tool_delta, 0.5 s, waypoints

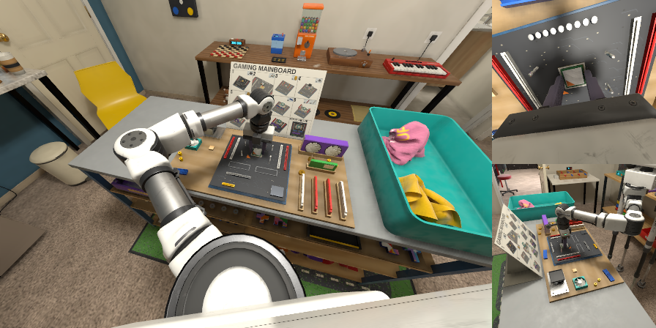R 48 501 484, 0 100 1, 97 0 -24, 39. Base. Camera 1369, 0 77 63, 100 0 0

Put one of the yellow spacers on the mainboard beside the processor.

R489467460500500494500 B500500500
